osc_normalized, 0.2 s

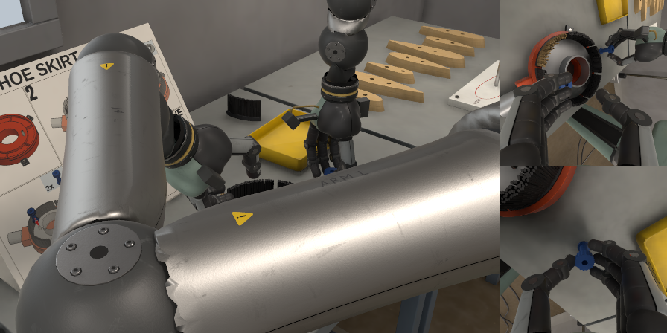R 401 -155 53, -1 -1 -100, 78 -63 0, 23, tips 0 -20 145, 23 15 145, 0 21 147, -23 15 145. L 452 93 153, -15 -68 -72, -47 -59 66, 34, tips 0 27 145, 23 -24 147, 0 -24 147, -23 -24 147. Base. Camera 121 671 593, 40 -75 -53, -88 -48 0

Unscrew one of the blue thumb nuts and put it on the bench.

[-0.001, -0.002, 0.000, 0.000, 0.000, 0.000, 0.88, 0.000, 0.006, -0.002, 0.000, 0.000, 0.000, 0.000, 0.000, 0.000, 0.000, 0.000, 0.000, -0.060, -0.166, 0.000, 0.110, -0.083, -0.176, 0.46, 0.000, 0.000, 0.000, 0.000, 0.000, 0.000, 0.000, 0.000, 0.000, 0.000, 0.000, 0.000, 0.000, 0.000, 0.000]
